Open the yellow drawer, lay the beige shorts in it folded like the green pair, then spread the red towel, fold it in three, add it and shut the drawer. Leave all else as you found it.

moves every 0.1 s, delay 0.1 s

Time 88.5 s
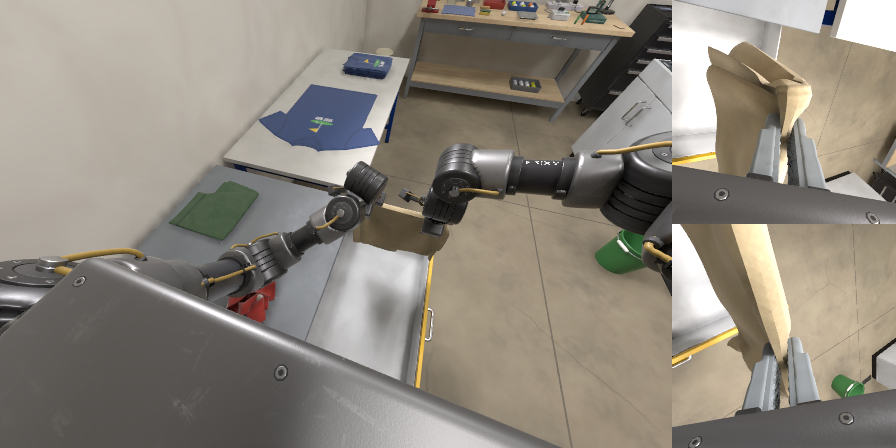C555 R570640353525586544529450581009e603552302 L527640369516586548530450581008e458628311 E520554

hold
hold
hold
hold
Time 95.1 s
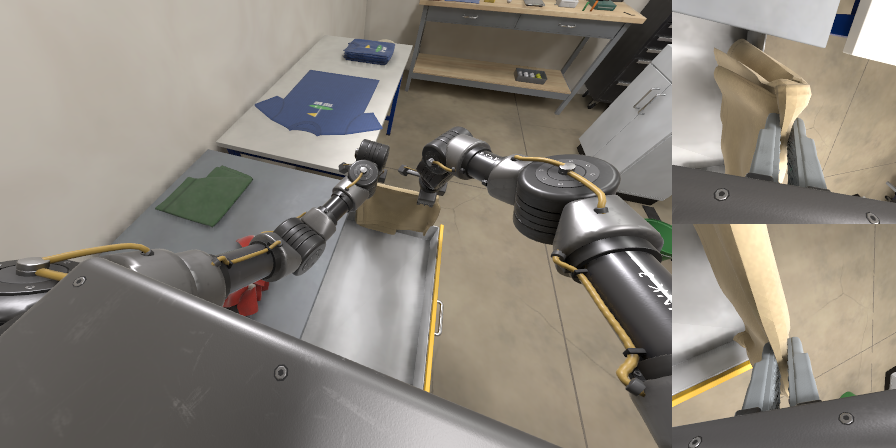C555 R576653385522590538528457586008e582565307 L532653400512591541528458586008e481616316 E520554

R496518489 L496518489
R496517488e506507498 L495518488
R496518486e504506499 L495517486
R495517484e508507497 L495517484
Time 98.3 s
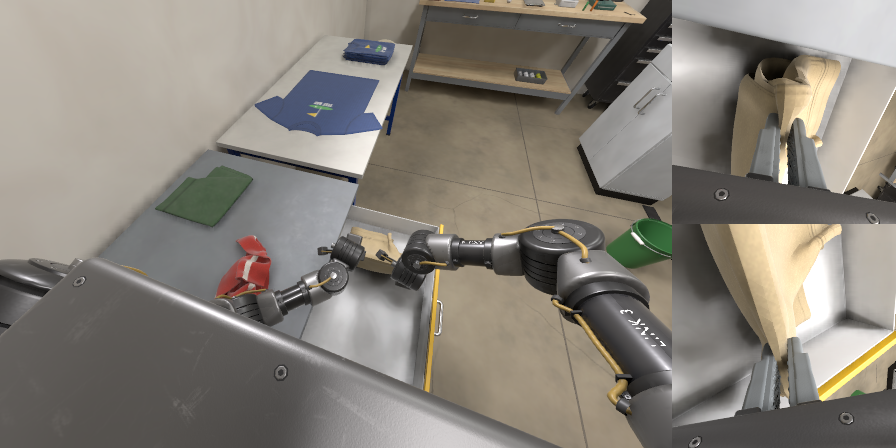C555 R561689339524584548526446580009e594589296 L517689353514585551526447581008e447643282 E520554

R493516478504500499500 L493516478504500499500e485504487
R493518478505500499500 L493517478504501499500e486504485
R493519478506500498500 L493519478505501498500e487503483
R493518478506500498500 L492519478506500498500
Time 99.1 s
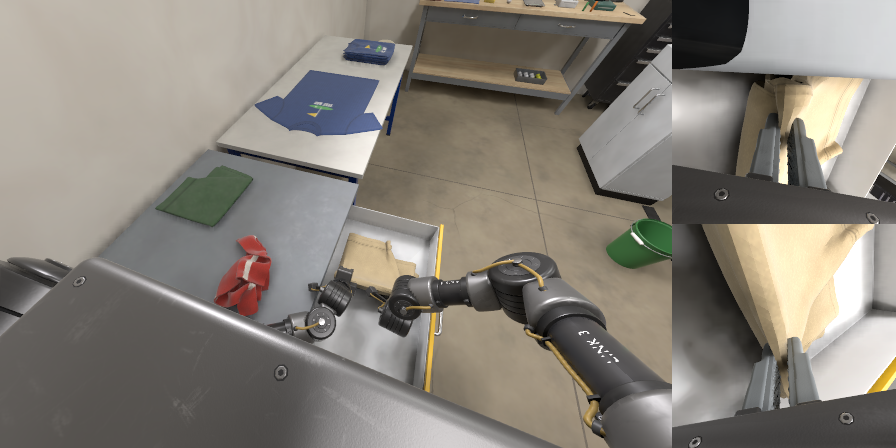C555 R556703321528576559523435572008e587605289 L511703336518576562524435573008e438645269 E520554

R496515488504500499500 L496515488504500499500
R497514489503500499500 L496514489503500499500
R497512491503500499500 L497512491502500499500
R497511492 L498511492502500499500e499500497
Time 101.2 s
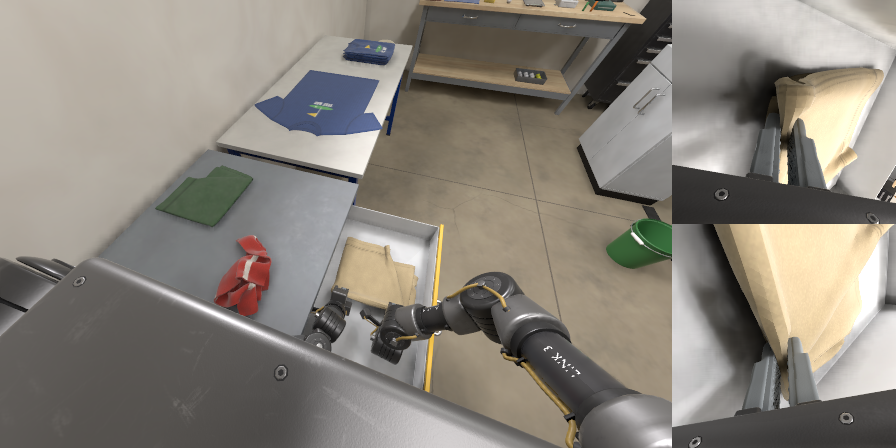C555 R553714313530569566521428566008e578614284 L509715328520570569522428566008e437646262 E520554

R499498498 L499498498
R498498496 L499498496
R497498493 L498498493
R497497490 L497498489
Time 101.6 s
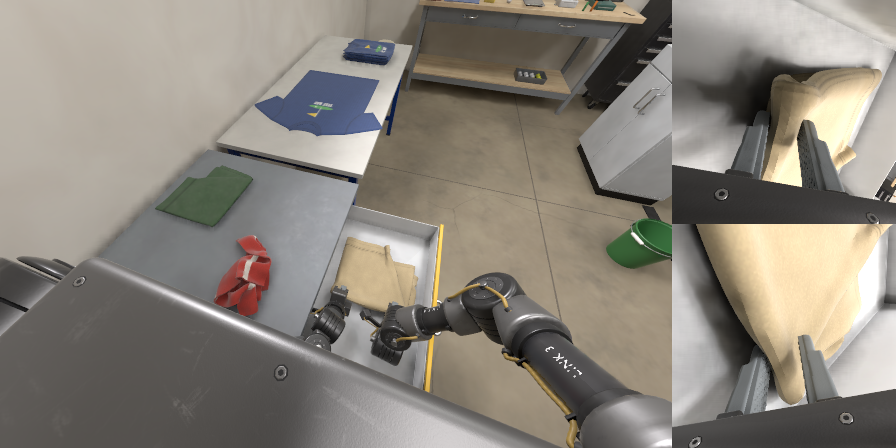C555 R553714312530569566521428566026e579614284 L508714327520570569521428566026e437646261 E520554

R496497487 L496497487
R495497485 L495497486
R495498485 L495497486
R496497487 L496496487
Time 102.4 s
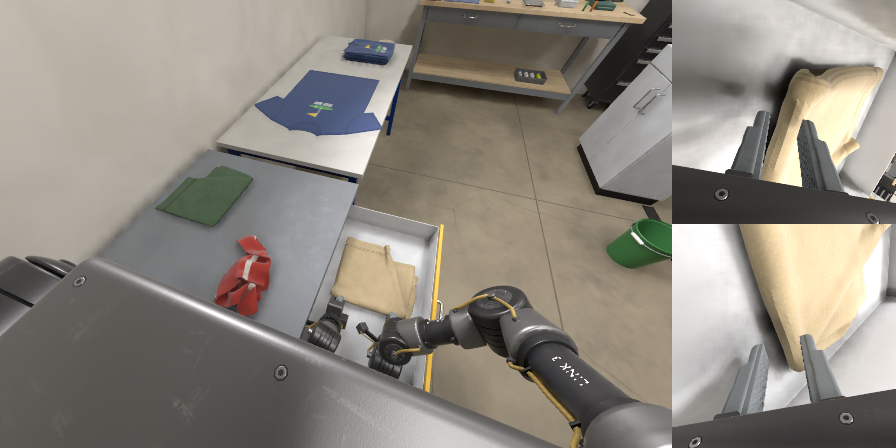C555 R550711302530570565521429567029e583618279 L505711316520570568522429567027e432645255 E520554

R500483492496500501500 L500483492496500502500e498500496
R500479491495500501500 L500479492495500502500e501500496
R501476491495500502503 L501476491495500502503e503500496
R502473493496500502500 L502473492496499501500
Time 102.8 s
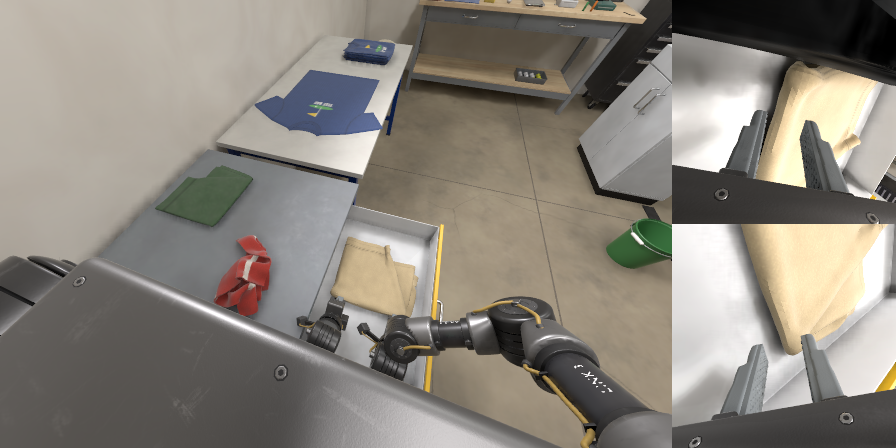C555 R549704298528575560523434571031e592620274 L505704313519575563524434571031e431645254 E520554

R502473494497500501500 L503474494496499501500e512501489
R502482496498500500500 L502483497e511501490
L501493499499500501500
R500499501
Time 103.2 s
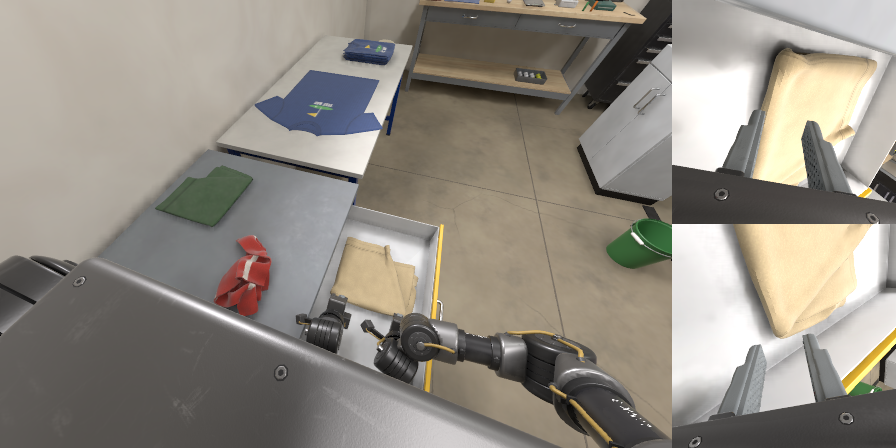C555 R550694296527578556524438575034e601626260 L506694310518579559524438575034e434645251 E520554

hold
hold
hold
hold
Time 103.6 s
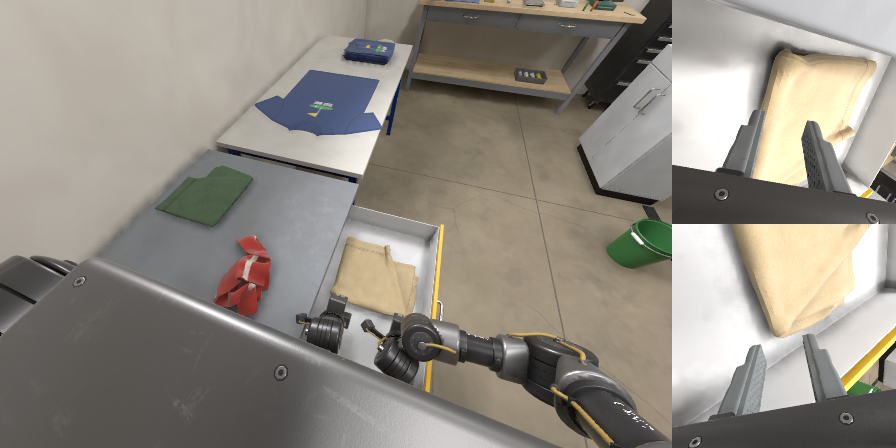C555 R550693296527578556524438575034e602626259 L506694310517579559524439575034e435645250 E520554

hold
L500500500
hold
hold
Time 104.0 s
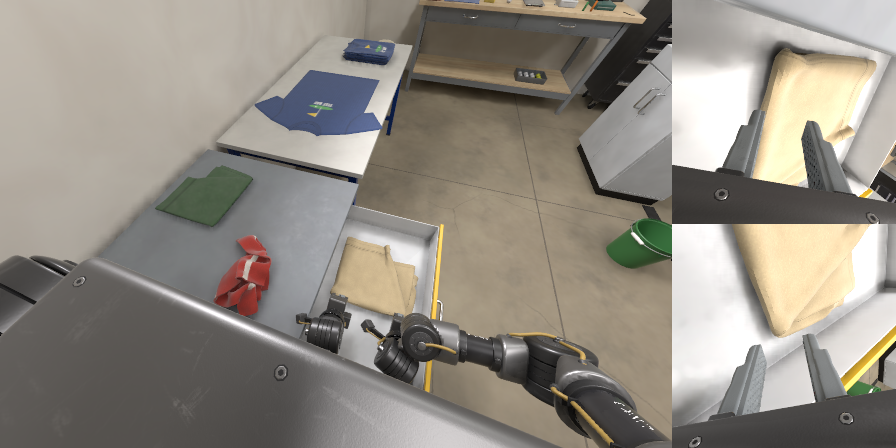C555 R550693296527578556524438575034e602626260 L506694310517579559524439575034e435645250 E520554

R501494503501505505500 L504490505501503500500
R501488506503509510503 L506481512501506499500
R501485508504510512500 L507477516501507498500
R501485509504510511500 L507478516501508498500
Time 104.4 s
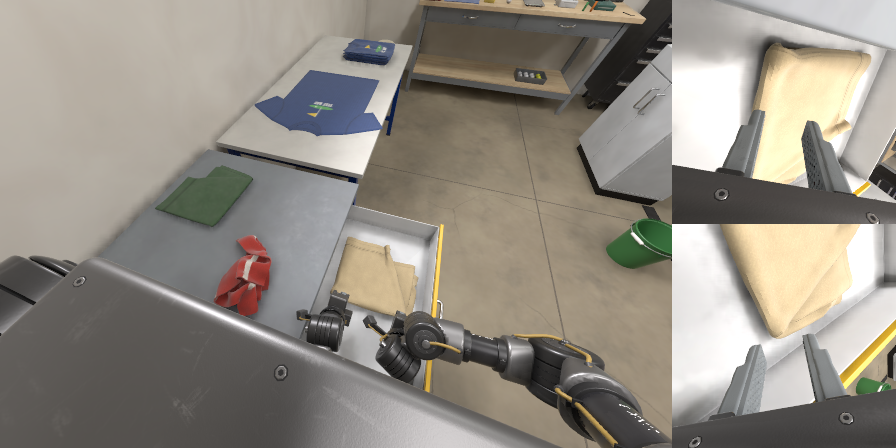C555 R550691297525579556533439572036e604626259 L507690312520578559527438574034e435645252 E520554

R500485509503511511500 L507479516501508499500
R499486508503511512500 L507480516502508499500
R499487507504510512500 L507481515502507498500e493499521
R499487508504510511500 L507483515501507498500e490498523
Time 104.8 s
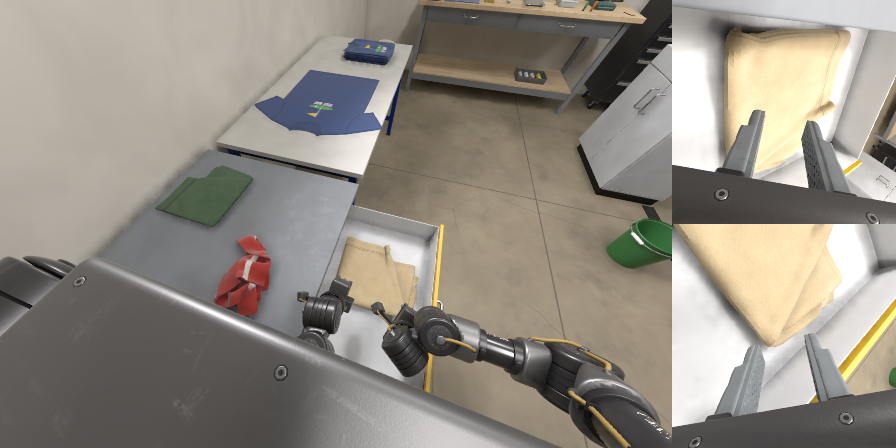C555 R550685301521580556553443562037e608625256 L510681319528577557534436569034e433645258 E520554

R499487508503511511503 L506485516501507498500
R498488509503511511500 L506487516501508499500
R498488508504510512500 L507489514501508499500
R498488508504510512500 L507491515501508498500
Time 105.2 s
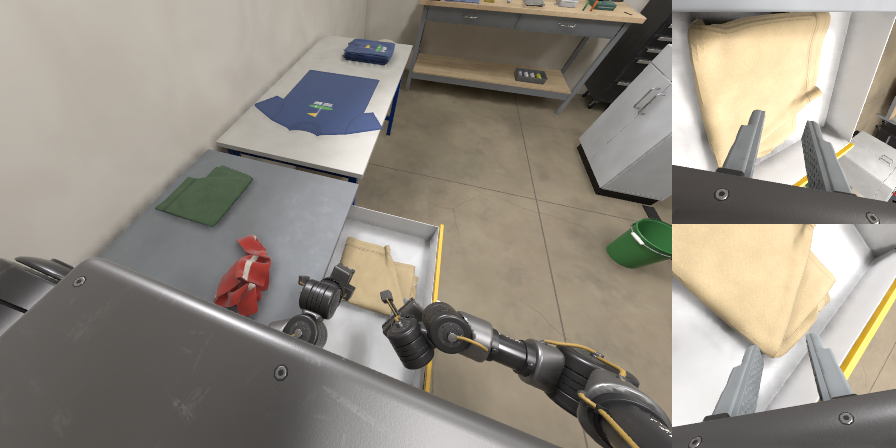C555 R550680304516581557571450550040e610624254 L513675325535575555539434564034e429644267 E520554

R498489508504510511500 L506492515501508498500
R496490509504511511500 L506491515501508498500
R495489510504511511500 L506491514501508498500
R494490509503510512503 L506492514501508498500
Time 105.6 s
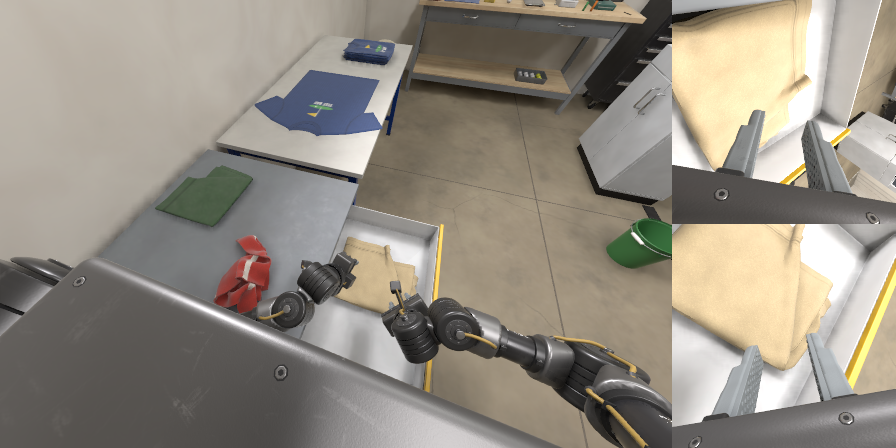C555 R549675307512579560584460536040e613622256 L515671332543574552545432558034e423642273 E520554

R494491509503510512500 L505493514501508498500e498498508
R493490510504511512500 L505493515501508498500e501498511
R492491511504511511500 L505494515500508498500e503497514
R492491510504510511500 L505494515500508498500
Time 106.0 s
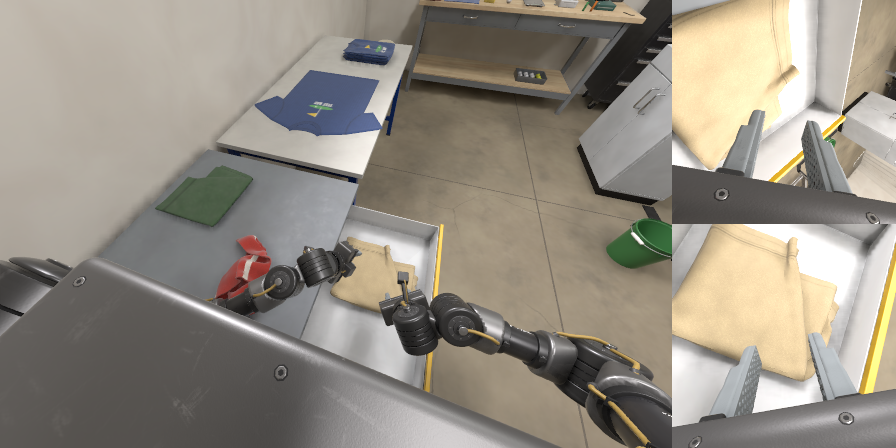C555 R546671311508578562595475520043e613620258 L517668338550572549550430552034e422641277 E520554

R492492509503510511500 L504494515501508498500
R493492508503510512500 L504495515501508499500
R494494507504510512500 L504494514501507499500
R495494506504510512500 L504494515500507499500
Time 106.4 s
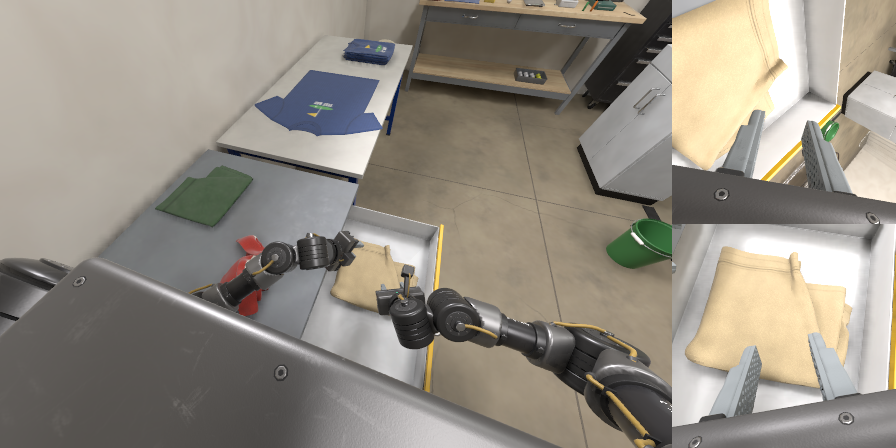C555 R543668315505576564599490505043e613617263 L519666344556570544553429545034e423640284 E520554

R495495505502510512500 L504495515500508498500
R494496504500509512500 L504495516501508498500
R495496503500508513500 L504495515501508498500
R495495502500509513500 L504494515501508499500
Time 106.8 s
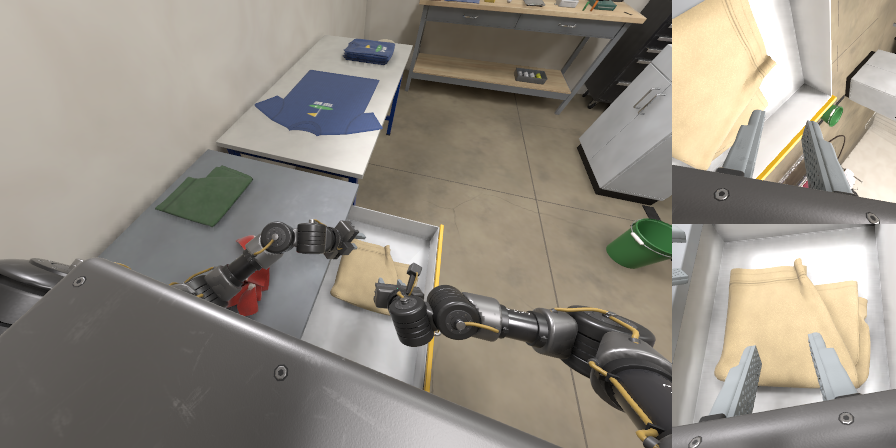C555 R541666317501575566599507490043e614613267 L521664351562568538556427539034e424637292 E520554

R496495503500509513500 L503495515501507499500
R495497503500508513500 L502496516501507499500
R496496504500508513500 L502496516501508498500
R496496503500508513500e504495502 L503496516501508498500
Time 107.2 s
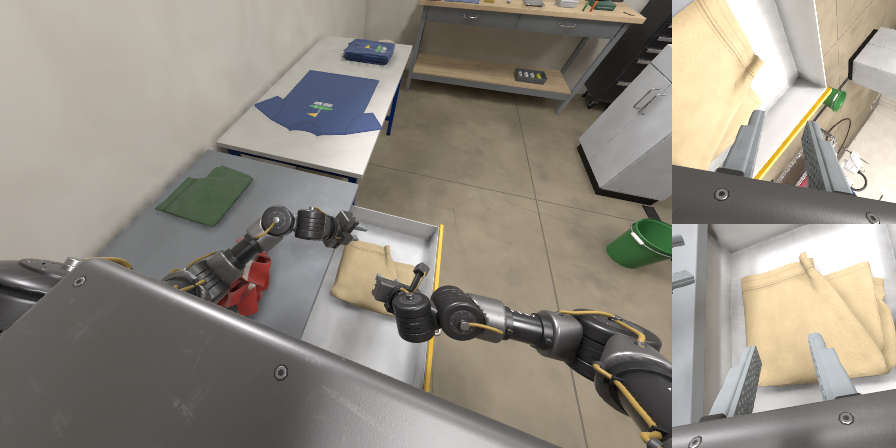C555 R538664319495574567594526478043e616612268 L522662357567567532559425531034e425634300 E520554

R496496502500509513500e504494504 L503497515501507499500
R495495503500508513500e503491506 L502497515501507499500
R495497503500508513500e503494503 L502497516501508499500
R496496503500508513500e504494503 L502497516501508498500
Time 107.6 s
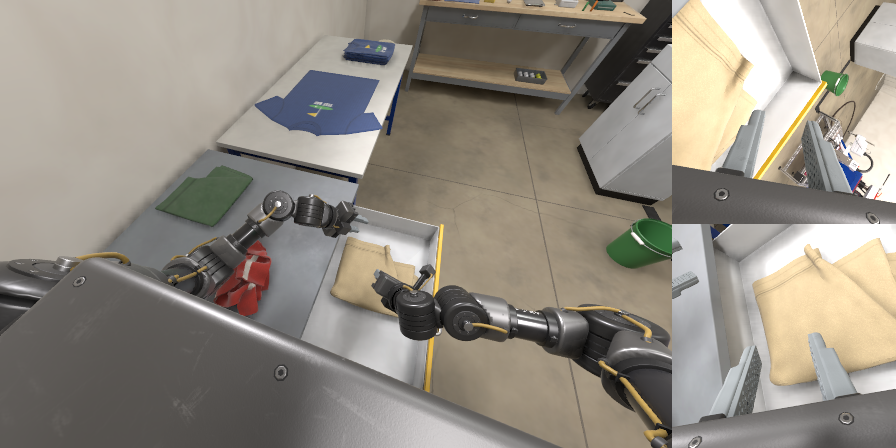C555 R537663320490573567584542467043e617610268 L523660364572565526560424524034e426630308 E520554

R496497502500508513500 L501498515501507498500
R496496502500509513500 L501498515501507499500
R497497502500509513500 L501498516501507499500
R497497502500508513500 L501499515501507499500
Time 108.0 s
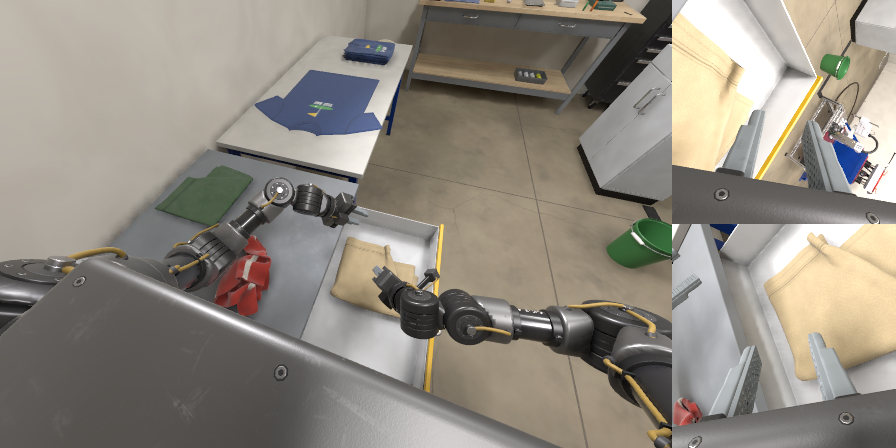C555 R535661321485571569570557457043e619607269 L524659370576563519561422516034e428625315 E520554

R497497503500508513500 L501500509501505499500
R497497502500508513500
R498497502500509512500e500503496
R498497501500509512500
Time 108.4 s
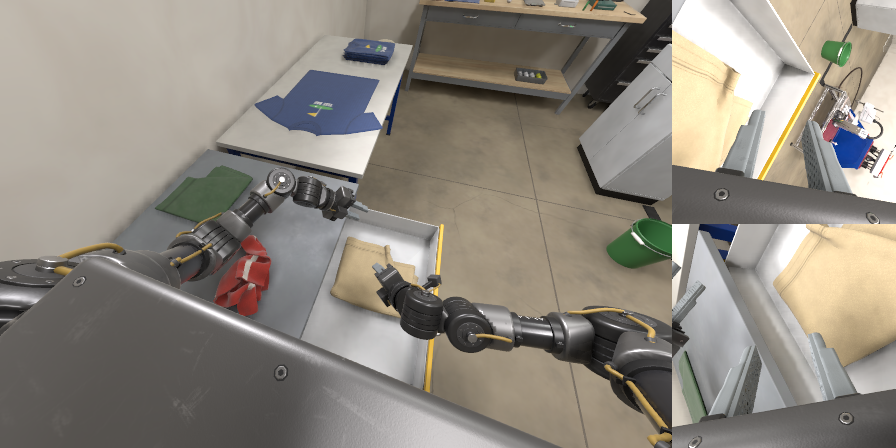C555 R534660322480568570553568449043e619609267 L524659374578561514560421511034e429622319 E520554

R497498501500508513500
R498499501500508513500
R499498502501509513500
R500499501501508512500e498508492
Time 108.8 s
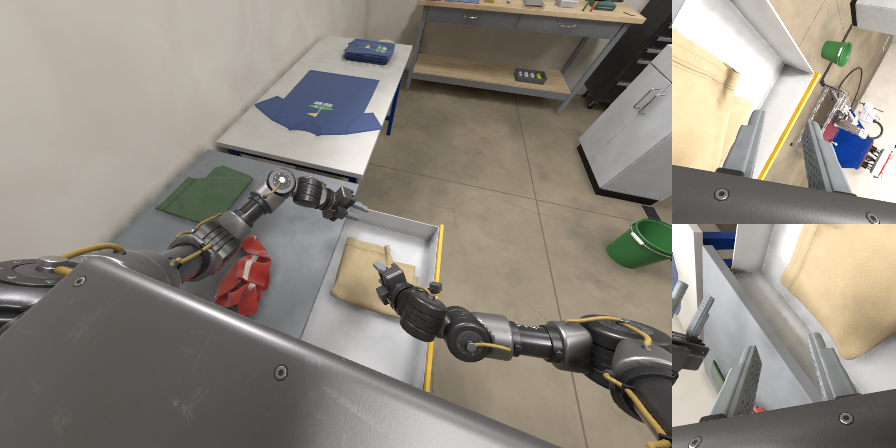C555 R533660322476565573533576443043e619612264 L524659374578561514560421511034e430622319 E520554

R500499500500505508500
R500500501500502503500
hold
R500500500
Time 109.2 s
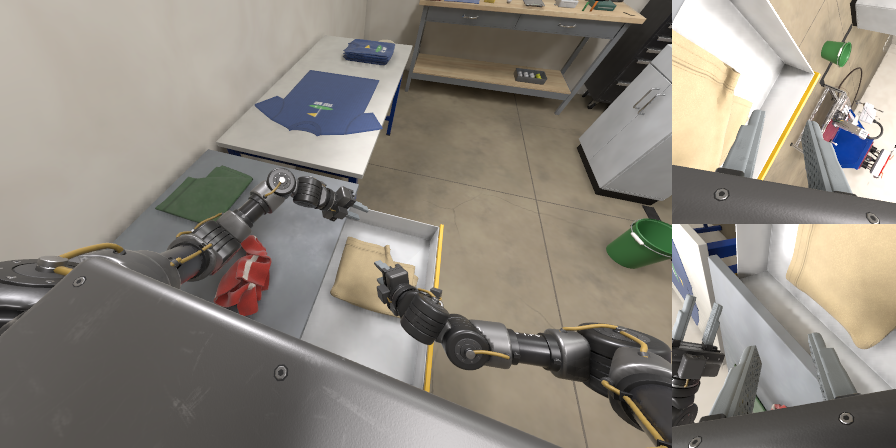C555 R533659323475562575519579441043e619614262 L524659374578561514560421511034e430622319 E520554

hold
B501500503
B501500511
B500500523
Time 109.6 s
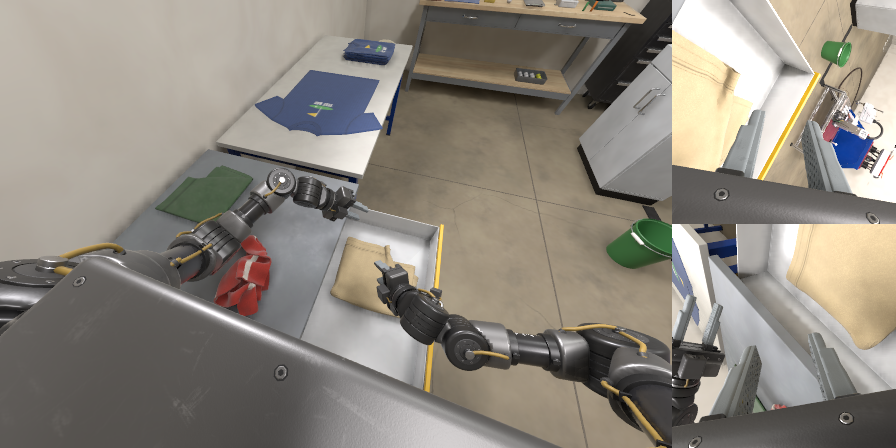C555 R533659323475561575519579442043e619614262 L524659374578561514560421511034e429622319 E520554

R499500501 L498500501 B500500536
B500500547
R498499500 B500500556
R498500500 L499500500 B500500564
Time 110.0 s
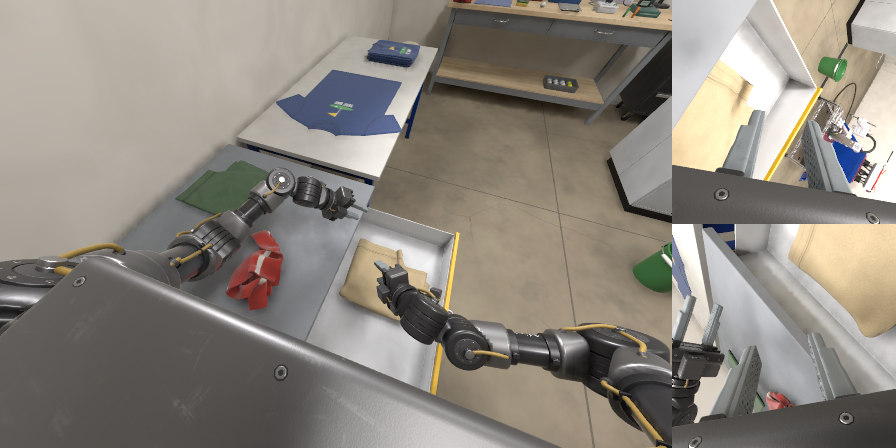C555 R533659323475561575519579442043e619614262 L524659375578561514560421511034e429622319 E520554

L499500500 B500500571
L499500500500499500500 B500500574
B500500578
B500500579
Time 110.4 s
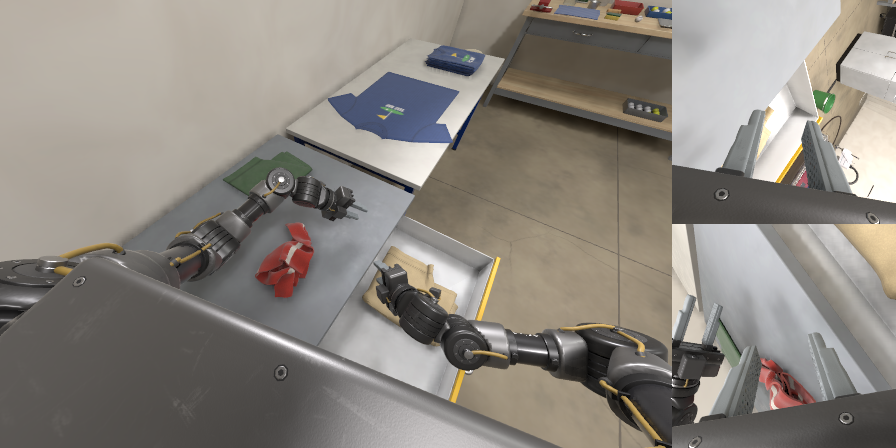C555 R532659323475561575519579442043e618614262 L524659375577562515560421511034e429622319 E520554

B500500578
B500500574
B500500567
B500500559
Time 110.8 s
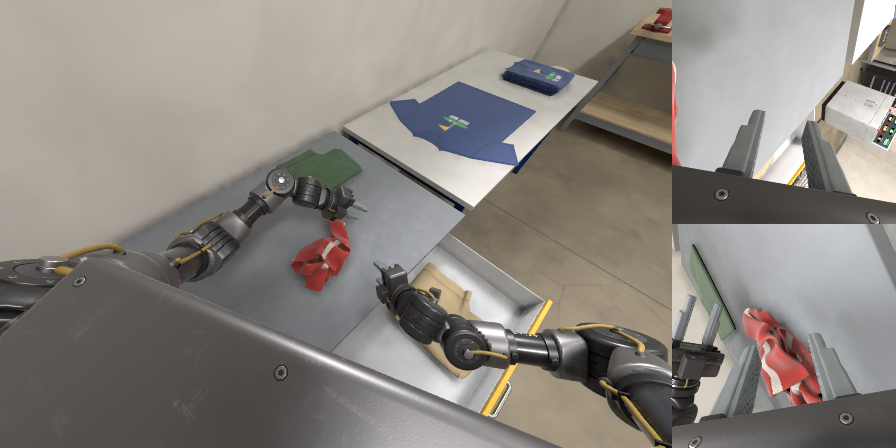C555 R532659323475562575519579442043e618614262 L524659375578561515560421511034e429622319 E520554

B500500551
B500500541
L501500499 B500500530
R501500500 B500500518
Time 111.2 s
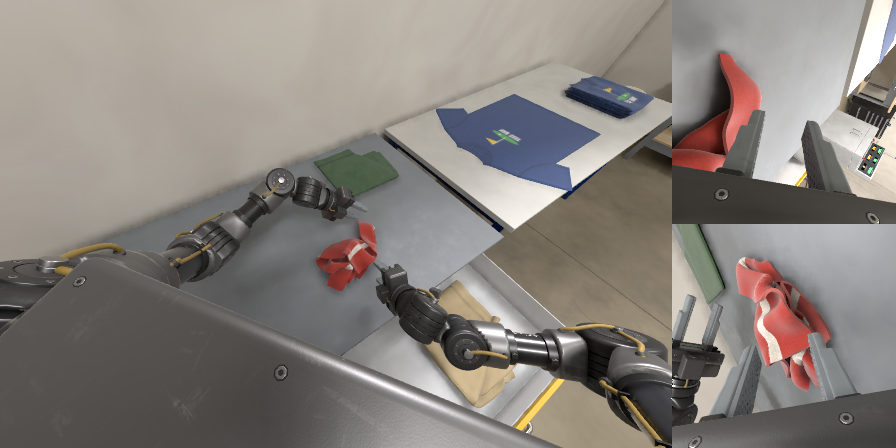C555 R532659323475562575520579442043e619614262 L524659375578561515560421511034e429622319 E520554

R502500499 L502500499500501500500
hold
L502499500
hold
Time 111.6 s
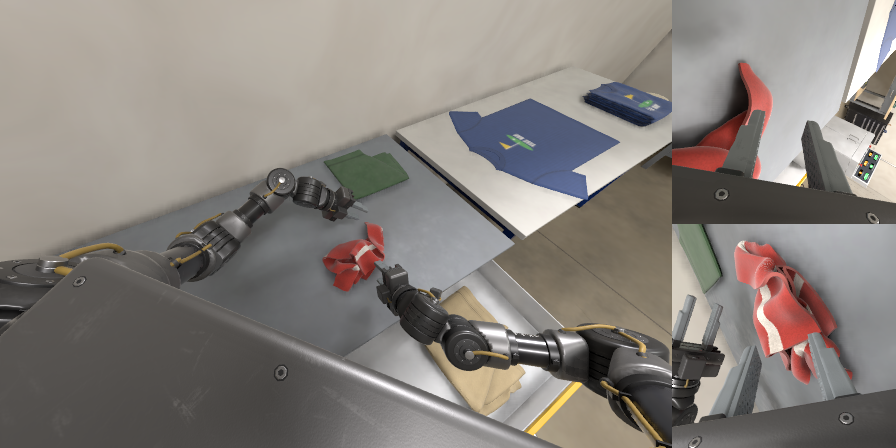C555 R533659322475562575519579442043e619614262 L524659374578561514560421511034e429622319 E520554

hold
hold
R499505500502499501504 L499506500500500500504
R499509501504498502508 L498513500500500500506
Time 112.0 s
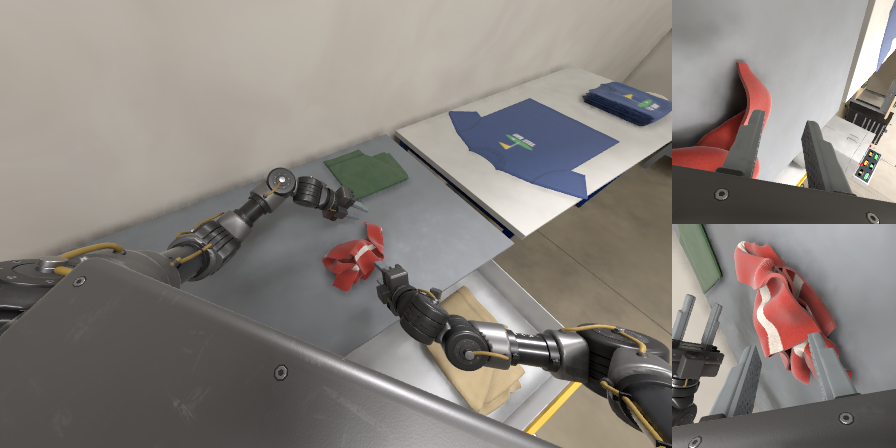C555 R533659322475562575519579442043e619614262 L524659374578561514560421511034e430622319 E520554

R499511502506498502500 L498516500
R499511502506498502508 L498515500500500500504
R499510503506498502500 L498514500
R499510503506497502503e498504496 L499513500
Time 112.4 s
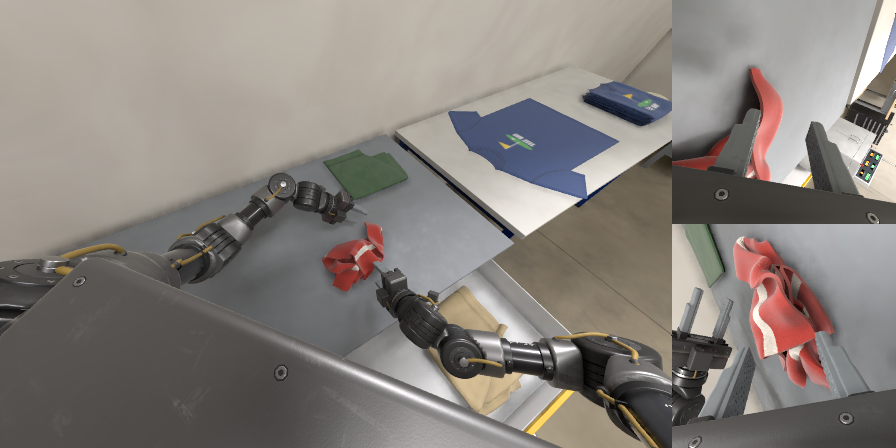C555 R532663323471555578519583448055e618617258 L523665375578561514560421511042e430623318 E520554

R498508503506497502500e498503498 L500511500
R498507504505498502500 L500510500
R498508504503499501500 L501510500
R498508504 L502509500500500500503
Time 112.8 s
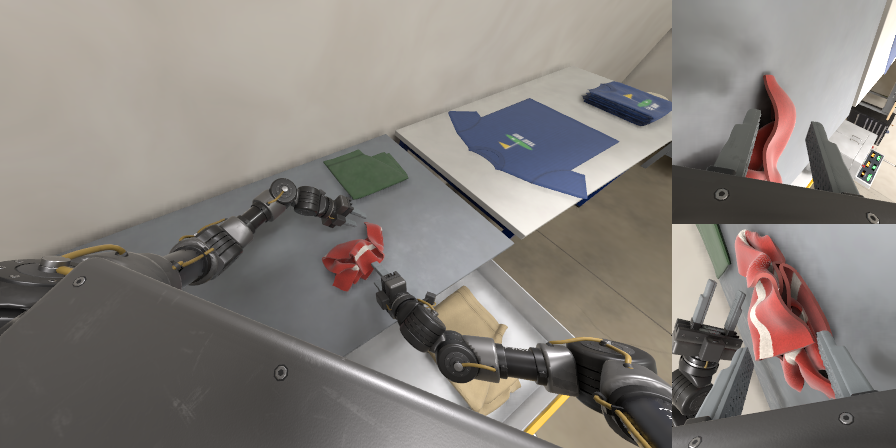C555 R531667325467548581518588455058e617619257 L523670375578561514560421511042e431624317 E520554

R498508505 L503508501
R498507506 L504507501
R497507507 L506507501
R497506507 L507507501
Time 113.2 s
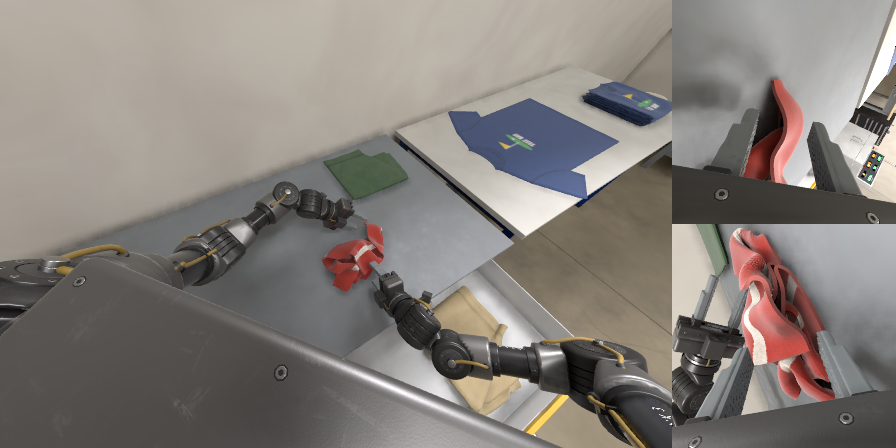C555 R531670327467547582518588456058e615620257 L524673375578561514560421511045e433624317 E520554

R496505508 L508506501
R496504508 L508504501
R498503506 L506502501
hold
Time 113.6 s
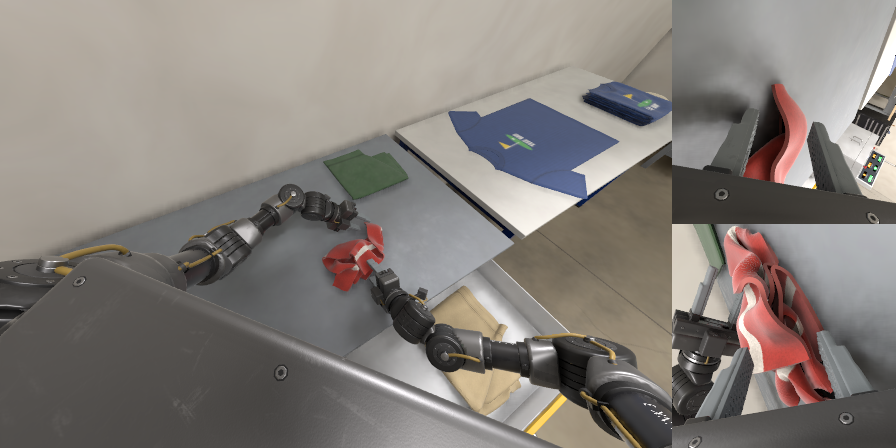C555 R529673330467547582518588456058e612620259 L528676375578561514560421511045e436624318 E520554

L500500500
hold
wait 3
L499500500
hold
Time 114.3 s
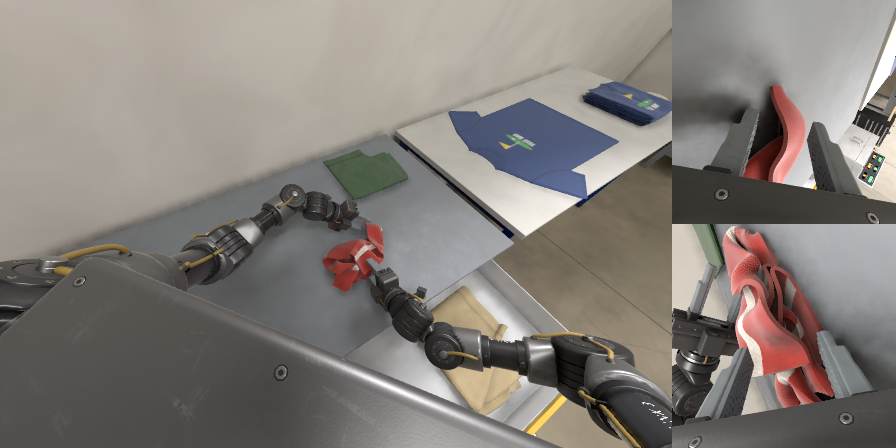C555 R529673331467547582518588456058e612621259 L528676376578561514560421511045e437624318 E520554

hold
hold
R497500506 L507500502
R495500511e495497510 L514500503
R494499514e494496512 L518500504
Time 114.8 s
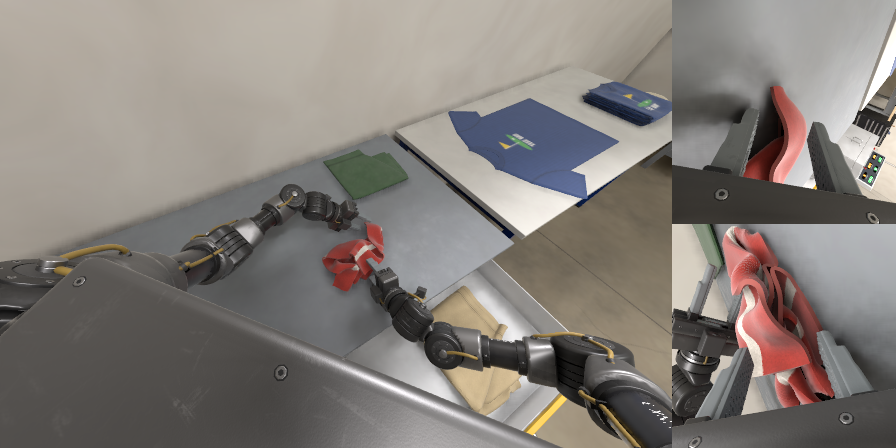C555 R529673332467547581518588456058e612621260 L529676376578561514560421511045e437624318 E520554

R495499512 L515502504
R496499511 L514500503
R496499508 L511500502
R497499506 L508499502
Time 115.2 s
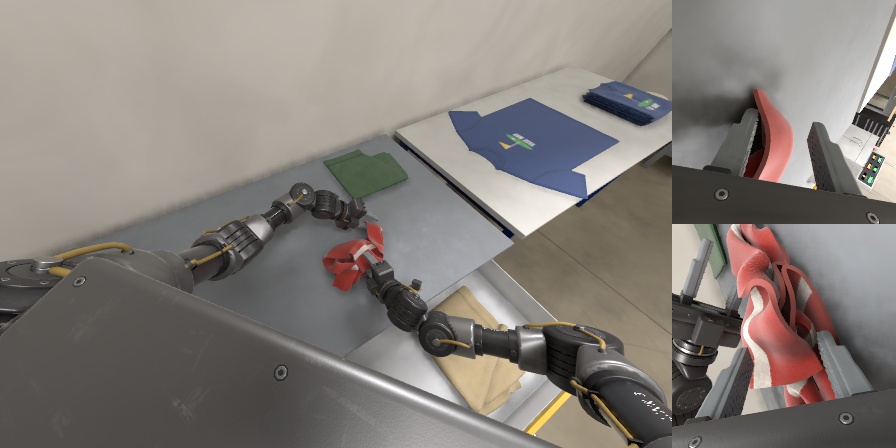C555 R526673337467547582518588456058e609619264 L535676377578561514560421511045e444623320 E520554

R498499504500500500489 L505499501500500500490
R500499501
R500498498500500500477 L499501500500500500482
R501497496 L497500499
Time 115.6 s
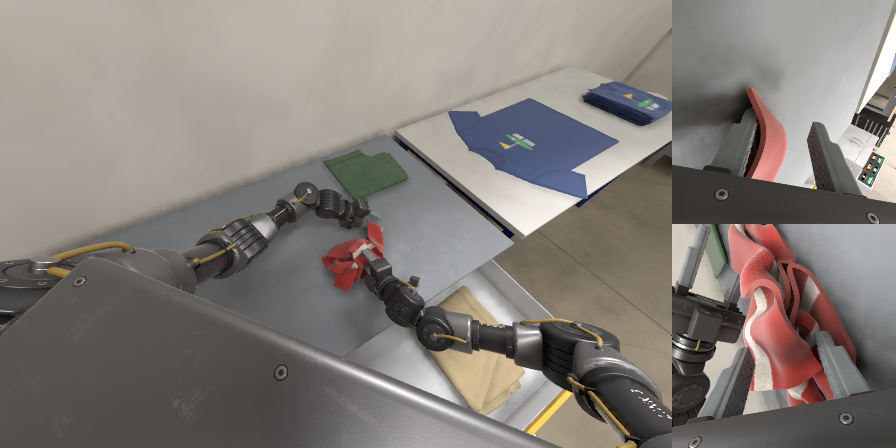C555 R525672338467547581518588456048e608619265 L538676378578561514560421511041e446622321 E520554

R502497495500500500490 L496500499500500500490
R503497495500500500490 L496500499
R502497495500500500490 L496500499500500500491
R502497495500500500490 L496500499
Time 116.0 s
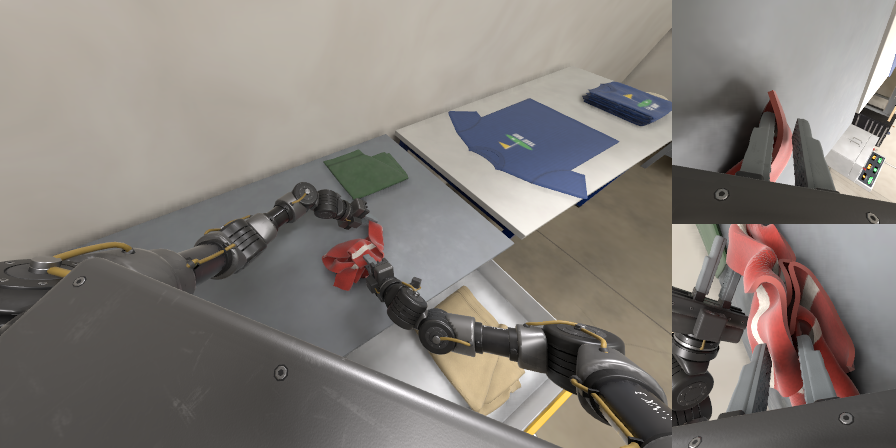C555 R526671337467547581518588456025e610619264 L536676378578561514560421511017e445622320 E520554

R502497495500500500493 L497500500500500500495
R501497496500500500493 L498500500
L498500500
hold
